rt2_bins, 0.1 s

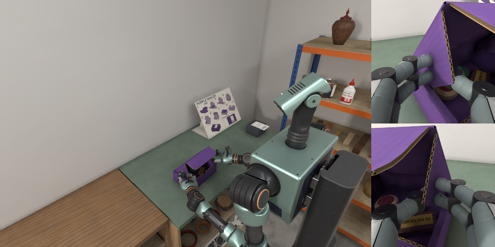R 554 -111 113, 90 42 -14, 43 -90 0, 0, tips 0 -8 145, 12 11 146, -12 8 146. L 546 102 112, 87 -48 -14, -48 -88 -1, 3, tips 0 12 146, 12 -9 146, -12 -7 146. Base. Camera -185 707 1008, 65 -56 -51, -67 -74 -4

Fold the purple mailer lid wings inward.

0 128 126 128 128 128 128 255 128 129 128 128 130 129 128 129 129 128 130 128 128 128 128 255 128 128 128 128 128 128 128 127 129 128 128 128
